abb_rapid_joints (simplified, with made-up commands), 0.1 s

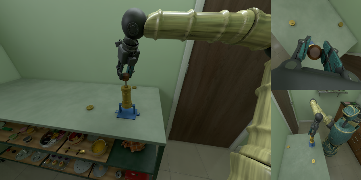R joints 152 46 67 119 112 76 58, 600 -125 272, 49 9 -87, 17 -98 -1, 41. Torso joints 395. Base. Head -19 28. Camera 137 -30 422, 84 -28 -47, -32 -95 0
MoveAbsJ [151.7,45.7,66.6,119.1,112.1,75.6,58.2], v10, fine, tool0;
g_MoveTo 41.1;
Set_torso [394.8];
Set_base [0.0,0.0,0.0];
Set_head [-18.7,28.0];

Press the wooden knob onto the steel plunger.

MoveAbsJ [151.6,45.8,66.4,119.5,111.8,75.4,58.3], v30, fine, tool0;
g_MoveTo 33.3;
Set_head [-18.6,28.0];
